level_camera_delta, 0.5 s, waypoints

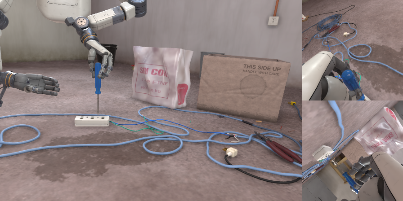R -380 207 788, 83 -3 -56, 54 28 79, 50, tips 15 14 124, 21 79 125, 4 79 125, -12 80 122, -27 82 109. L -190 131 789, -4 94 -34, -95 6 30, 12, tips 15 -33 124, 21 -58 126, 4 -61 124, -13 -52 122, -28 -55 109. Camera 329, 2 26 96, 100 -7 0

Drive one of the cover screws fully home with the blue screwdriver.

R500500500500500500499t500500500i500500500m500500500r500500500 L503502498499410499489t502472489i498518492m501516492r500500500l500499500
